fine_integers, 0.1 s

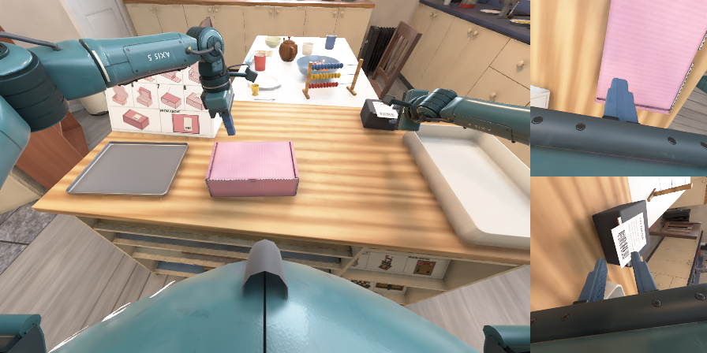R 712 -443 914, 80 -16 -58, 57 -11 81, 34. L 579 96 944, -2 -13 -99, -100 -1 2, 0. Base. Head 0 48. Camera 108 0 1273, 67 0 -74, 0 -100 0
71242,-44304,91419,17733,14635,7463,3415,57908,9580,94431,21512,-21365,1257,0,0,0,0,-12,8392

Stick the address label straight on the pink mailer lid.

73842,-44904,90120,17852,14537,7493,3415,57910,9580,94430,21512,-21365,1258,22,-10,-1,1,-10,8390
